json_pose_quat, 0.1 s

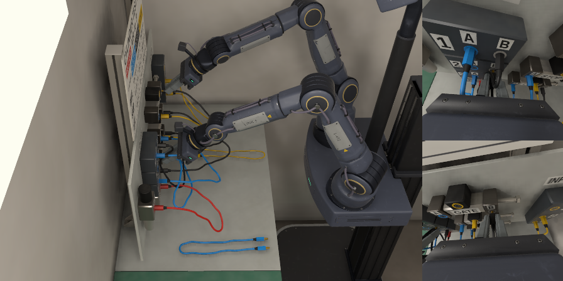R 665 -125 343, 74 3 -67, -1 -100 -6, 13. L 670 106 246, 72 -8 -68, -1 -99 11, 13. Base. Camera 555 1254 1466, -2 -71 -71, -100 2 0
{"right": {"position": [0.665, -0.125, 0.343], "rotation": [0.024, -0.914, 0.015, -0.404], "gripper": 0.013}, "left": {"position": [0.670, 0.106, 0.246], "rotation": [0.053, 0.917, 0.016, 0.394], "gripper": 0.013}, "base": [0.000, 0.000, 0.000]}

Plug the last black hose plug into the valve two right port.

{"right": {"position": [0.673, -0.126, 0.343], "rotation": [0.024, -0.913, 0.015, -0.407], "gripper": 0.000}, "left": {"position": [0.679, 0.107, 0.246], "rotation": [0.054, 0.916, 0.016, 0.396], "gripper": 0.000}}
